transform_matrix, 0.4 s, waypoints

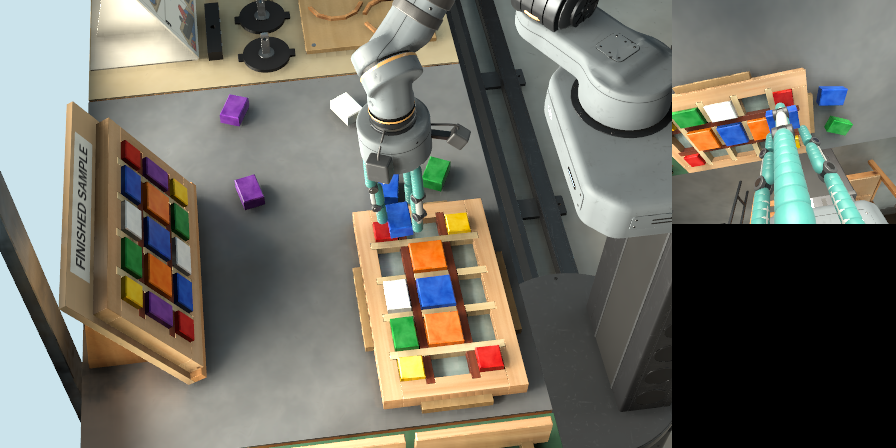R 401 88 79, -9 4 -100, 52 -85 -8, 48. Base. Camera 590 1051 1351, -5 -60 -80, -99 12 -2
matrix: 0.851 0.517 -0.091 0.401 0.522 -0.852 0.039 0.088 -0.057 -0.081 -0.995 0.079; gripper: 0.048
base: 0.000 0.000 0.000

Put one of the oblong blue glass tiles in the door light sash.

matrix: 0.865 0.495 -0.085 0.419 0.500 -0.864 0.053 0.135 -0.047 -0.089 -0.995 0.071; gripper: 0.042
